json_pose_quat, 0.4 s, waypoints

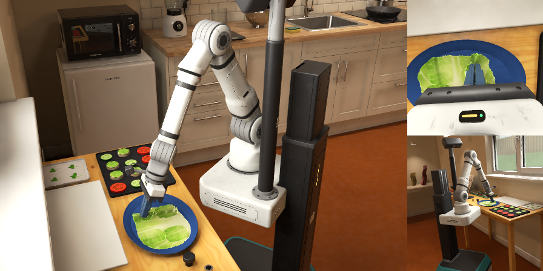R 215 439 34, 21 27 -94, 80 -60 1, 2. Base. Camera -535 1289 870, 47 -76 -45, -85 -52 -1
{"arm": {"position": [0.215, 0.439, 0.034], "rotation": [0.074, -0.880, -0.442, -0.156], "gripper": 0.002}, "base": [0.000, 0.000, 0.000]}

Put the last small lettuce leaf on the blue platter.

{"arm": {"position": [0.215, 0.438, 0.020], "rotation": [0.075, -0.880, -0.444, -0.154], "gripper": 0.000}}
